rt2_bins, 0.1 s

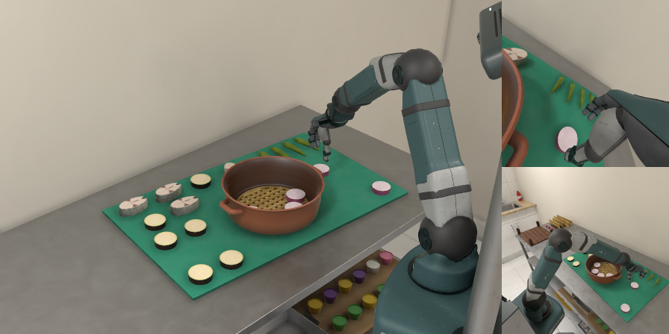R 524 -377 88, 0 0 -100, 76 -65 0, 66, tips 15 6 125, 22 87 126, 4 87 125. Base. Camera -178 1218 1080, 43 -74 -52, -86 -50 0

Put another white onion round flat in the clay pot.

0 127 128 121 128 128 128 80 128 128 128 128 128 128 128 128 128 128 128 128
